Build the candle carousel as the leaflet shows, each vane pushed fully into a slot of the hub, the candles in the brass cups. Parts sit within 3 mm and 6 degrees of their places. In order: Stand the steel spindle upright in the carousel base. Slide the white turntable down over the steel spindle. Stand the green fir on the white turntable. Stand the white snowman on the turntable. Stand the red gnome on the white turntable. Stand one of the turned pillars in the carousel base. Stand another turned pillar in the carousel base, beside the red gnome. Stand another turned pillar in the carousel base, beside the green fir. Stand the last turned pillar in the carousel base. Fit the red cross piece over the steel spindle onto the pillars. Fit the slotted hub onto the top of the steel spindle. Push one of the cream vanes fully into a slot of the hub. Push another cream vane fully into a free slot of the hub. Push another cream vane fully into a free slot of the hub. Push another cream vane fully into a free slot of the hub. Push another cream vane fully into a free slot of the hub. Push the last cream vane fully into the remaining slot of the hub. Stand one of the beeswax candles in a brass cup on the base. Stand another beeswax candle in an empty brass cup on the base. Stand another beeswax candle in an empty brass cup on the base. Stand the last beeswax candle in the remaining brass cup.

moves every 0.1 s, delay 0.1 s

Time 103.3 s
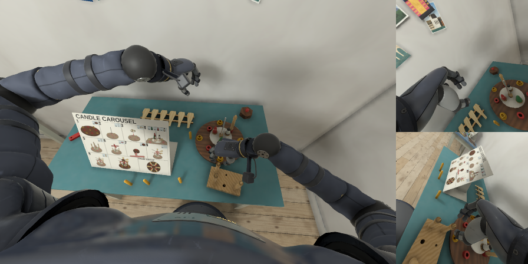C558 R521642304499600500409499541029t515524624i524569625m506569625r490540566l478539559e610607252 L492589352518597518447525419031t515476625i524431626m506431626r490460566l479461559e392561309

R500500500500500500500
hold
hold
R500504500
R501508500
R500513500
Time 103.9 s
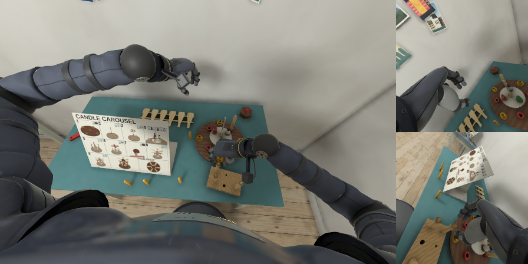C558 R521644304499600500409499541029t515524624i524569625m506569625r490540566l478539559e609608252 L492589352518597519447525419031t515476625i524431626m506431626r490460566l479461559e391560309

R500516499500500499500
R500518499
R500517500 L500500500
R500514500
R500510500
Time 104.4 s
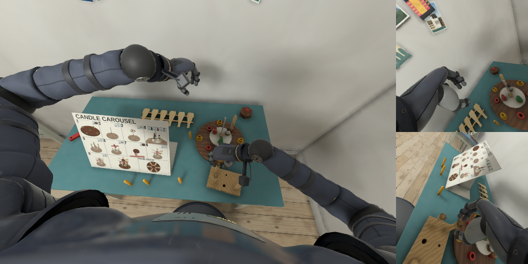C558 R521652304500600500409500541030t515524624i524569625m506569625r490540566l478539559e608609250 L492589352518597519447525419031t515476625i524431626m506431626r490460566l479461559e391560309

hold
hold
Rt500503500i500496500m500496500 L500500500
Rt500504500
Ri500495500m500496500
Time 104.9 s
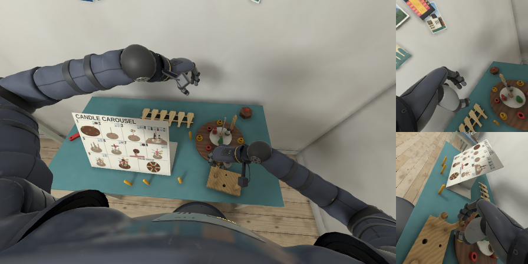C558 R521654304500600500409500541026t515526624i524567625m506567625r490540566l478539559e608610249 L492589352518597519447525419031t515476625i524431626m506431626r490460566l479461559e391560309

Rt500503500i500495500m500496500
Rt500503500i500495500m500496500
Rt500503500i500495500m500496500
Rt500503500i500495500m500496500
Rt500503500i500495500m500496500
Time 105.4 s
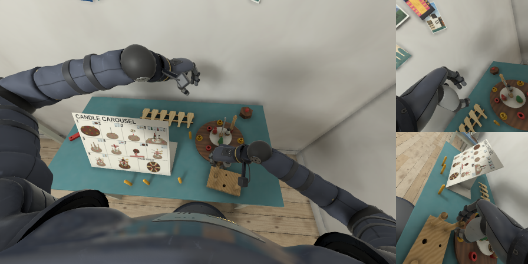C558 R521654304500600500409500541014t515531624i524559625m506561625r490540566l478539559e608610249 L492589352518597519447525419031t515476625i524431626m506431626r490460566l479461559e391560309

Rt500503500i500494500m500495500
Rt500501500i499499500m501500500
Rt500503499i499499499m500500499r500500498l501500499
Rt500504499i499500499r500500497l501501498
Rm500499499l501500497
